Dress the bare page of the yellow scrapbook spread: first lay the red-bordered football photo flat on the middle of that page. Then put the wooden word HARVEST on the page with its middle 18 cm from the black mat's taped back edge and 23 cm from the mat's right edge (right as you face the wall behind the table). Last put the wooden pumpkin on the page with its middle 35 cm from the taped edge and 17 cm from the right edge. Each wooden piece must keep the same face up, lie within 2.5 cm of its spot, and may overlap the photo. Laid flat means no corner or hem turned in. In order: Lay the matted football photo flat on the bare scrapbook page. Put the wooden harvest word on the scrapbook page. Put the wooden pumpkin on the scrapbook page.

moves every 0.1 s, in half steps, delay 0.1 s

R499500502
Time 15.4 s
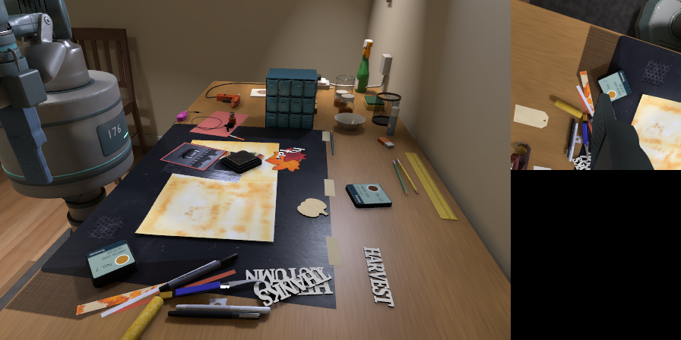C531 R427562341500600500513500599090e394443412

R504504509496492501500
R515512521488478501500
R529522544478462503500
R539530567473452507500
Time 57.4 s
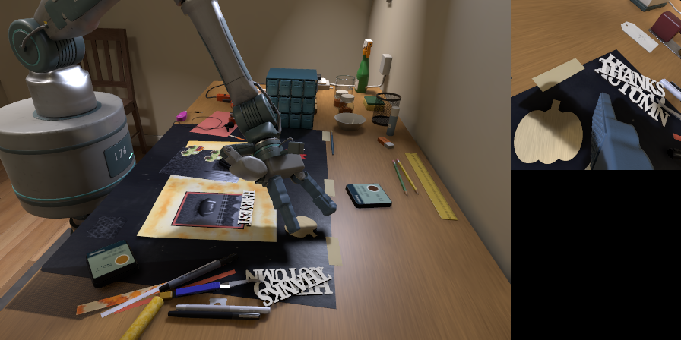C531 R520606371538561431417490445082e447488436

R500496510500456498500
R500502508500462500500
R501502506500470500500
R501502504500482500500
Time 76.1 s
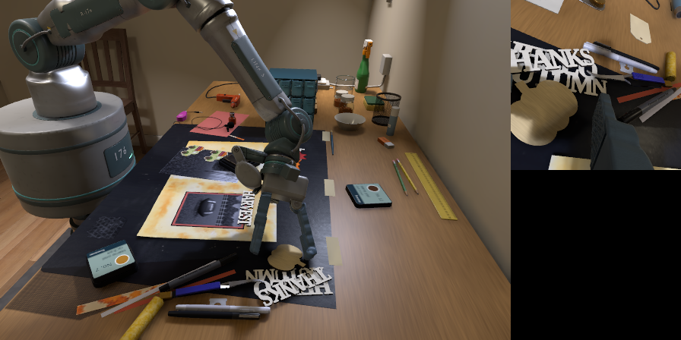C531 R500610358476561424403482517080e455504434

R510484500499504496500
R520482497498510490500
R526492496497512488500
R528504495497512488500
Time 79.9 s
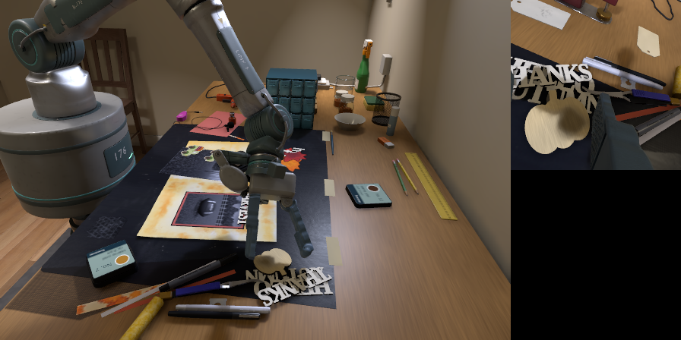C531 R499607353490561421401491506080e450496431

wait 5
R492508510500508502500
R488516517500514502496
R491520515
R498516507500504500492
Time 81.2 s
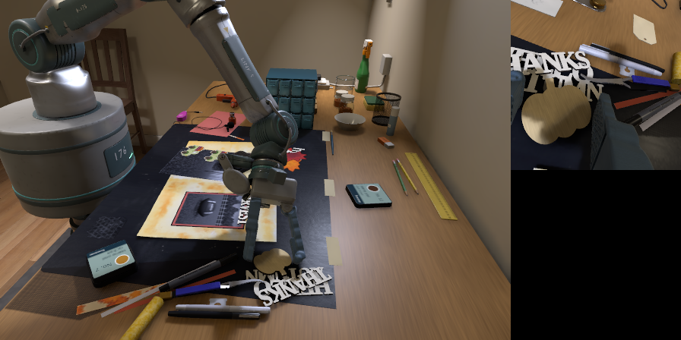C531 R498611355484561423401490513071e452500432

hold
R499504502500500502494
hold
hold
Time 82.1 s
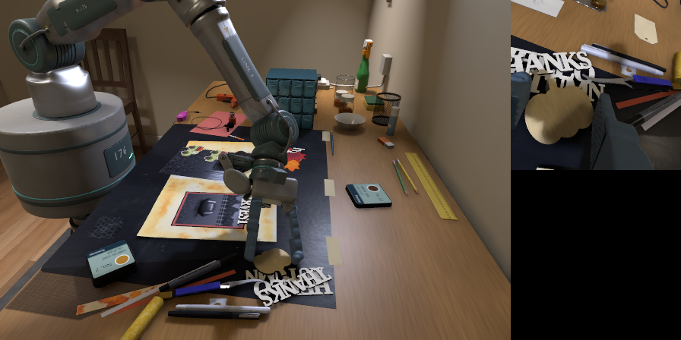C531 R498611355484562423401491513066e452500432

R496488501
R499482502
R499476502
R499472502
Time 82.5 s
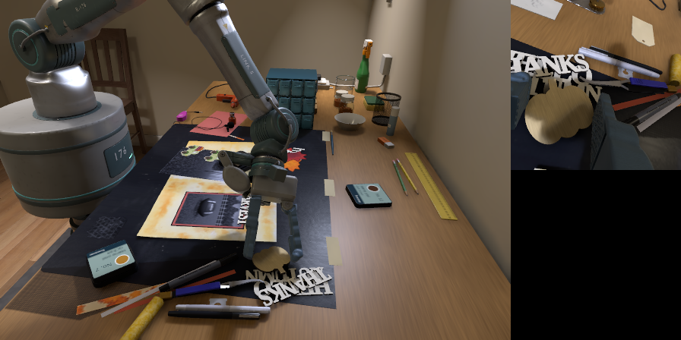C531 R498609355484561423401490513066e451498432

R499470502
R499480502
hold
hold
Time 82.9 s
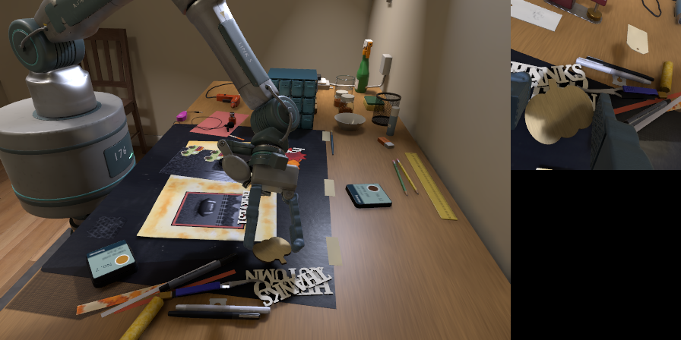C531 R498604355484562423401490513066e450495433

hold
R484498510
R466498521498498499500
R443496535
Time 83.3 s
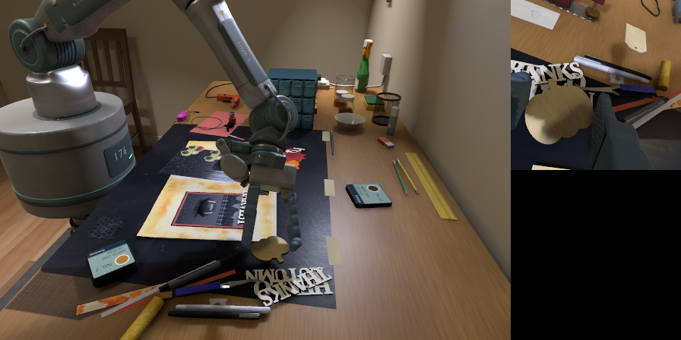C531 R496604356484561423401490513066e450494433

R425496545
R407496556498500500500
R394500563498500500500
R389502567498498499500
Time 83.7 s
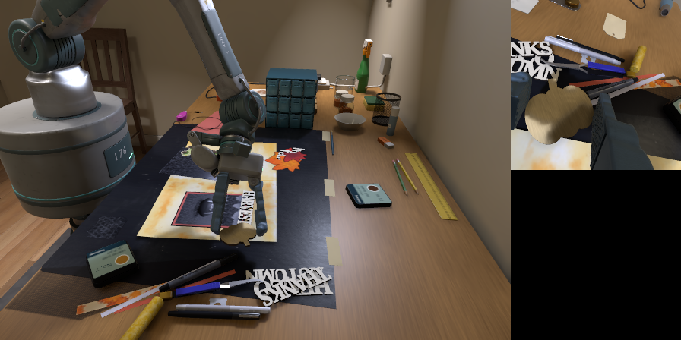C531 R477603368486560421401491511066e444482438

R388504565
R388508565
R392514564498500500500
R403520559
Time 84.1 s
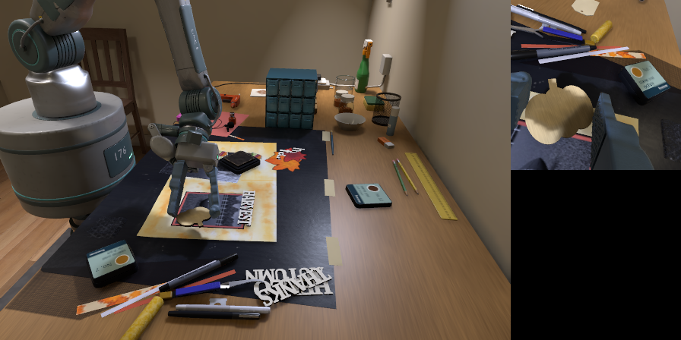C531 R455604381488559421401492510066e440475442

R417522549
R440524533
R462522522
R482516511
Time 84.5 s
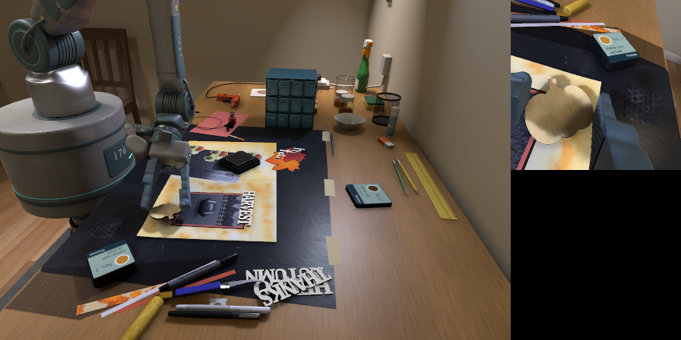C531 R442609388488559420401492510066e443477443

hold
hold
hold
hold
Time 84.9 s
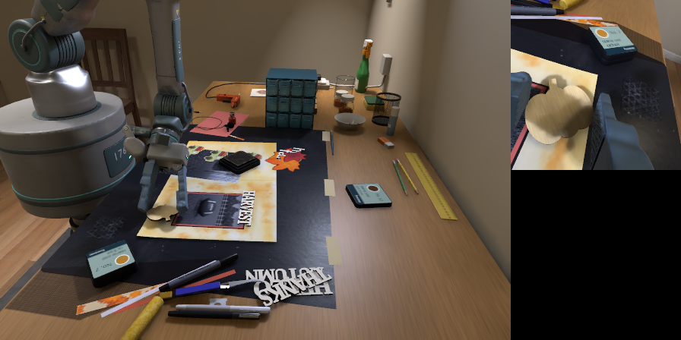C531 R441610389487559420401492510066e443478443

hold
R500502500
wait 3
R498506500
R498512500
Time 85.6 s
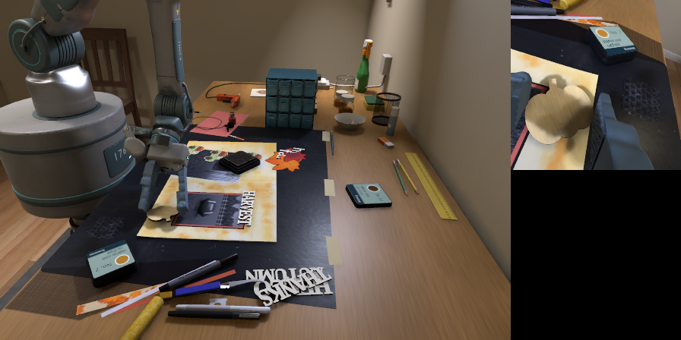C531 R441610389487559420401492510066e443478443

hold
R499504502500500498510
hold
hold
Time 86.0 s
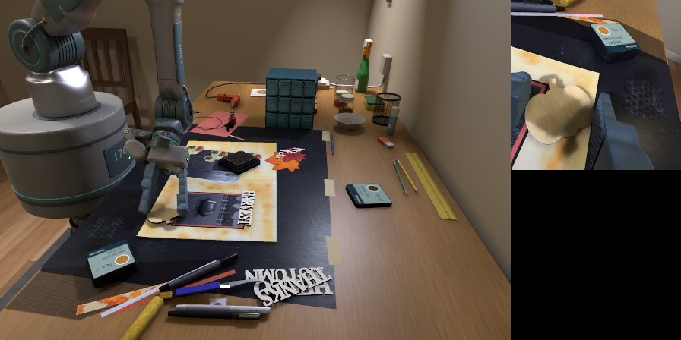C531 R441611389487559420401492510066e444479443

hold
R498500500500500500504
R497486503502500500500
R495466505504500501508
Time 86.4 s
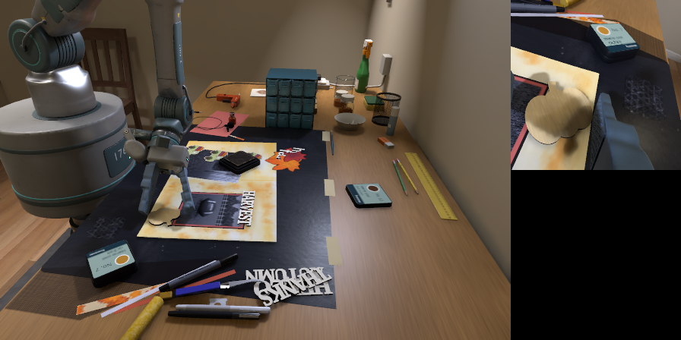C531 R441611389487559420401492510080e443478443

R497438511
R500418518504500499500
R502410526504500499500
R503414530504500499500
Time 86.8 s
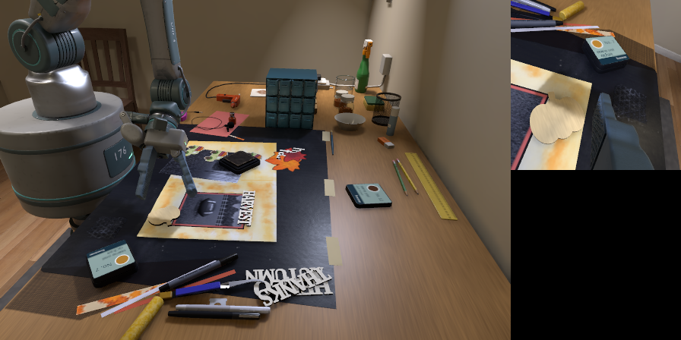C531 R441597391488562422401492509088e430463449

R505434528
R503454520502502500500
R500478510
hold
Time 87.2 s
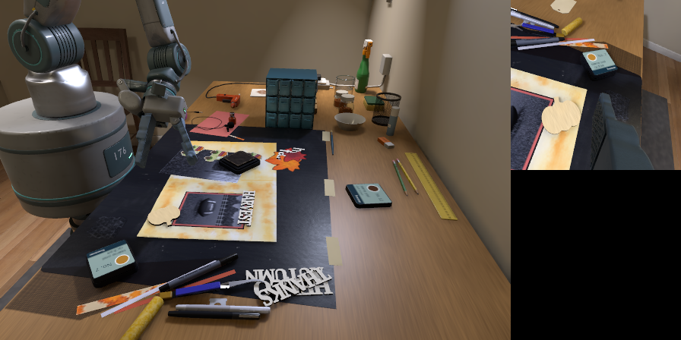C531 R442584396488564424401493510088e420454455

hold
hold
hold
hold
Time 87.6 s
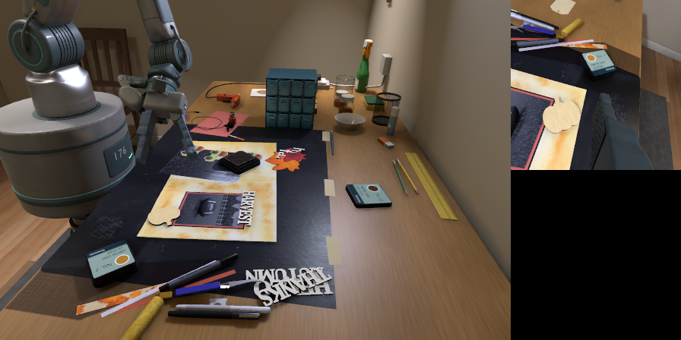C531 R442584396488563424401492510088e420454455

hold
hold
hold
hold
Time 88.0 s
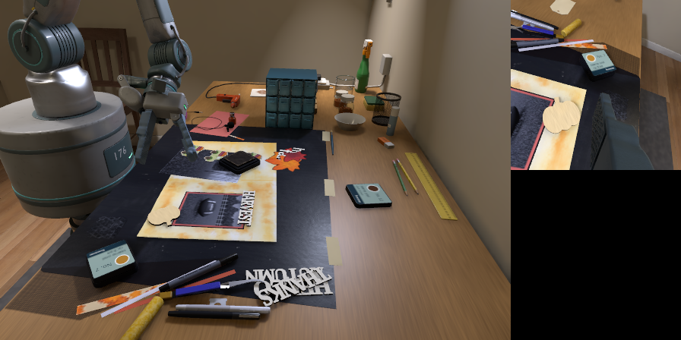C531 R442584396487563424401492510088e420454455

hold
hold
hold
hold
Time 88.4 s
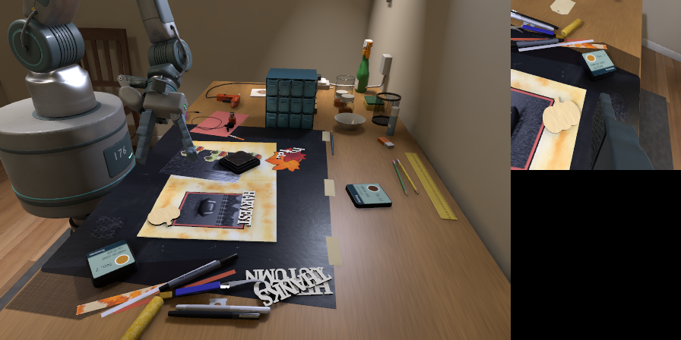C531 R442584396487563424401492510088e420454455

done
